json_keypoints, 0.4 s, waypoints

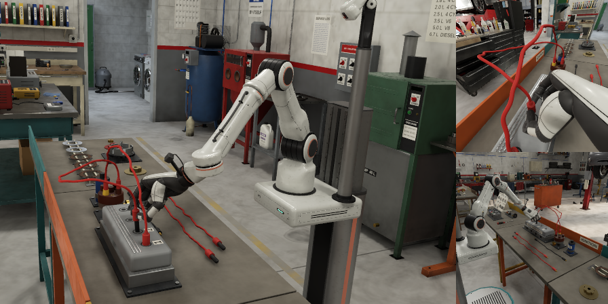R 745 150 1028, 59 11 -80, 18 -98 0, 8, tips 24 43 154, 26 80 157, 9 64 89, -14 61 79, -31 59 72. Base. Camera 1099 1468 1622, -43 -86 -26, -90 43 6
{"arm": {"points": [674.7, 137.3, 1124.5, 742.6, 164.1, 1028.3, 747.6, 136.8, 1028.2], "thumb": [23.8, 42.6, 154.1], "index": [25.8, 79.6, 157.0], "middle": [9.2, 63.7, 88.8], "ring": [-14.4, 61.2, 79.2], "little": [-31.2, 59.5, 72.1]}, "base": [0.0, 0.0, 0.000]}

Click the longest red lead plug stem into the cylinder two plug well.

{"arm": {"points": [670.2, 140.1, 1115.8, 742.3, 163.0, 1022.2, 745.9, 143.3, 1022.3], "thumb": [24.9, 55.4, 150.1], "index": [28.1, 66.4, 151.0], "ring": [-14.6, 61.7, 78.6], "little": [-30.5, 59.1, 72.1]}, "base": [0.1, -0.4, 0.000]}
